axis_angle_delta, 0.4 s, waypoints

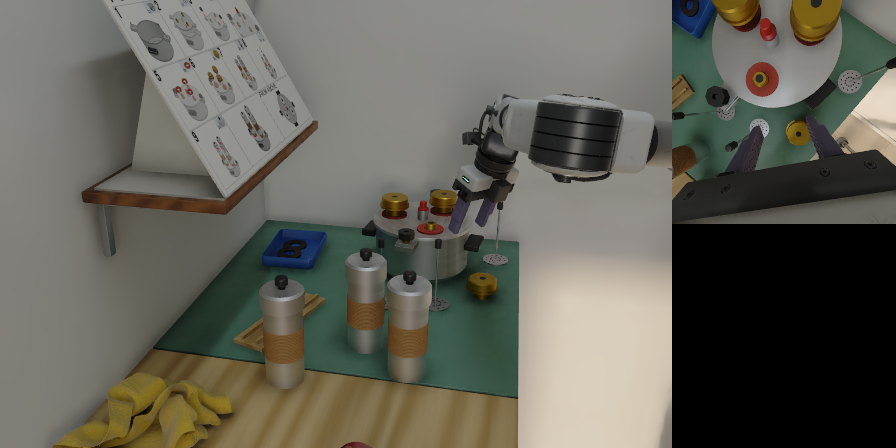R 654 -109 142, 29 -13 -95, -56 -83 -6, 60. Base. Camera 466 1092 633, 33 -86 -38, -94 -35 -1

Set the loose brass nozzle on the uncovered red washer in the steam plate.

position: -3.6 0.9 -5.1; rotation: 0.41 0.75 -0.52 20.4; gripper: 6.6
base: 0.0 0.0 0.0
